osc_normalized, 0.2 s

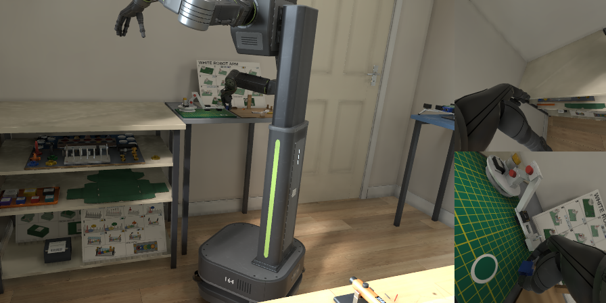R 360 -307 842, -14 -31 -94, 90 -43 1, 15, tips 13 20 104, 13 59 106, 5 36 61, -8 35 53, -18 33 48. L 380 402 1195, 0 0 -100, -100 0 0, 81, tips 13 10 103, 18 -89 104, 3 -90 105, -11 -90 102, -24 -88 86. Base. Camera -635 1472 1205, 46 -84 -29, -86 -50 6

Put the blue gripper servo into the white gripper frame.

[0.001, -0.002, 0.017, 0.000, 0.000, 0.000, 0.63, 0.000, 0.000, 0.000, 0.000, 0.000, 0.000, 0.000, 0.000, 0.000, 0.000, 0.000, 0.010, 0.000, 0.000, 0.000, 0.000, 0.000, 0.000, 0.000, 0.000, 0.000, -1.00, 0.000, 0.000, 0.000, 0.000, 0.000, 0.000, 0.000, 0.000, 0.000, 0.000, 0.000, 0.000, 0.000, 0.000, 0.000, 0.000, 0.000, 0.000]
